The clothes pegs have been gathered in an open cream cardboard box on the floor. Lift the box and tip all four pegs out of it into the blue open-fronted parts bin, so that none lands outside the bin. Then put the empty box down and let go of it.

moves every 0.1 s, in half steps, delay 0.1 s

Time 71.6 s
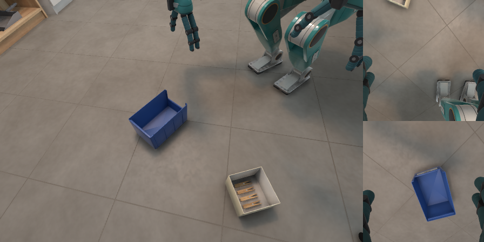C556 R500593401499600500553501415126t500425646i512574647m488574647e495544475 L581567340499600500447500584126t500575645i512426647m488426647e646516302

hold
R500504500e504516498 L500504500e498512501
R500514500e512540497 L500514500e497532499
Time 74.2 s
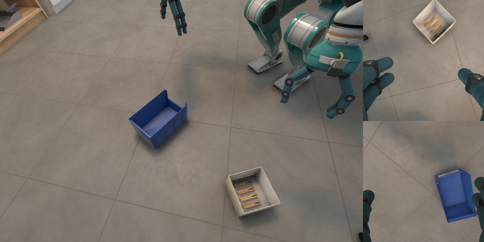C556 R488592427499600500553500415126t500425646i512574647m488574647e494541500 L577594314495594467415513550082t500554646i512454647m488454647e648533304

R493498517 L490588447478470509500t500491500i500512500m500512500
L489588450478470511500t500491500i500510500m500510500
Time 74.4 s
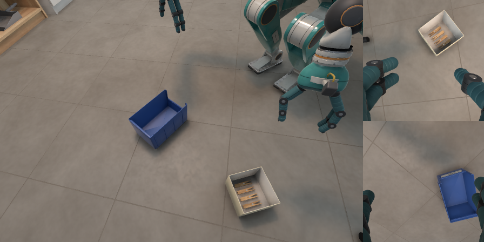C556 R487592430500600500553500415126t500425646i512574647m488574647e495540504 L576603308497591459409514538071t500549646i512461647m488461647e647540305

L489590454477470511500t500491500i500505500m500505500
L490592456478470509500t500491500i500504500m500504500
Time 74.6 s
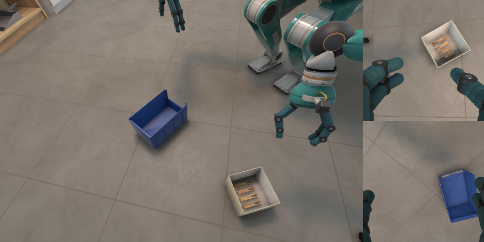C556 R487592430500600500553500415126t500425646i512574647m488574647e495539505 L575613302498587451404513526059t500543646i512467647m488467647e646547307

L490594461478470509500i500501500m500501500
R500500500 L491596464478470509500t500495499i500507499m500507499e459554526
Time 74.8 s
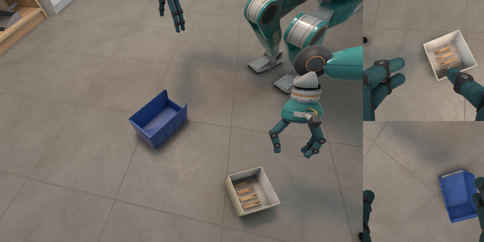C556 R487592430500600500553501415126t500425646i512574647m488574647e495539505 L574623297502583444402512514053t500538646i512468647m488468647e644555310

L492600470478470509500i500501500m500501500e443530515
L491598473478470509500t500494499i500504499m500504499e422516509
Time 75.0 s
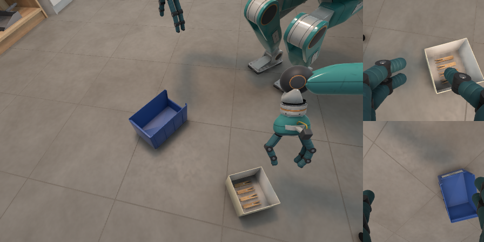C556 R487592430500600500553501415126t500425646i512574647m488574647e495539504 L573633293507578438400510502047t500535646i512471647m488471647e640561314

L493592477478472511500t500497500i500498500m500498500e416516514
R500500500 L495584480480474510500e423522524
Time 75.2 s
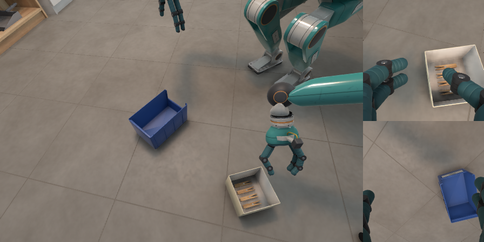C556 R487592430500600501553501415126t500425646i512574647m488574647e495539504 L572644290511573432401506490044t500533645i512472646m488472646e631563315

L497560488486480507500e444524527
L496534495493488504500e468518520
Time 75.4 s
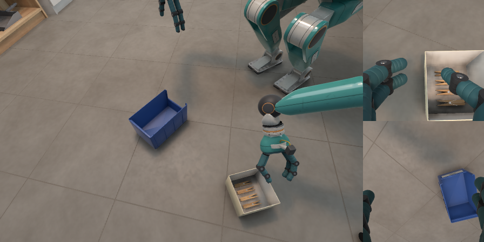C556 R487592430500600501553501415126t500425646i512574647m488574647e495539504 L572652288515568429402502480044t500532645i512471646m488471646e623566317

L499516498e484508508
R500500500
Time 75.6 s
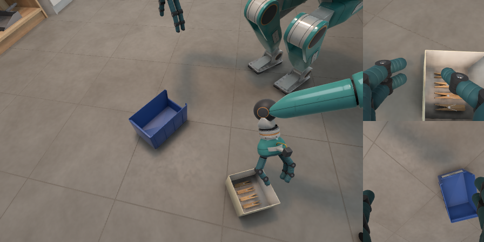C556 R487592430500600501553501415126t500425646i512574647m488574647e495539504 L572655288517567428403500477045t500532645i512470646m488470646e619568320

L500500500500500500500
hold
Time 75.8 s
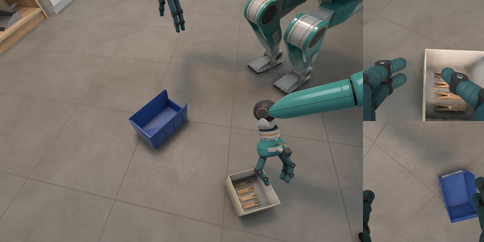C556 R487592430500600501553501415126t500425646i512574647m488574647e495539504 L572655288517567428403500477045t500532645i512470646m488470646e618568320

L500502500t500496500i500504500m500504500
L499512494t500488500i500511500m500511500e490500503
L499526489t500494499i500504499m500504499e478500506
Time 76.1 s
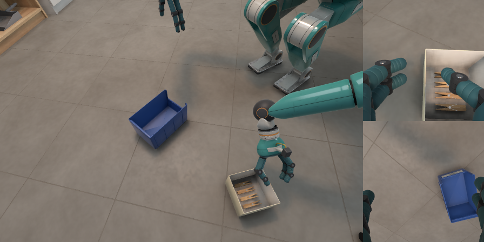C556 R487592430500600500553501415126t500425646i512574647m488574647e495539504 L572655288517567428403500477044t500531645i512471646m488471646e618568320

L499542485t500498500i500502500m500502500e467506514
L501556484t500499500i500501500m500501500e462512523
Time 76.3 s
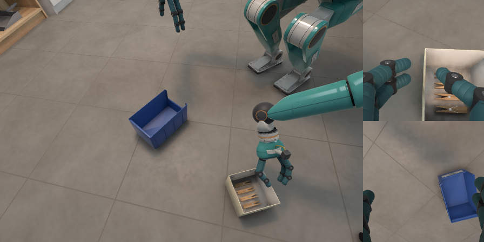C556 R487592430500600500553501415126t500425646i512574647m488574647e495539504 L572658286517567428403500477030t500524645i512477646m488477646e616568321

L502554486t500489497i500509498m500509498e463516529
L502546490t500498500i500502500m500502500e468516529
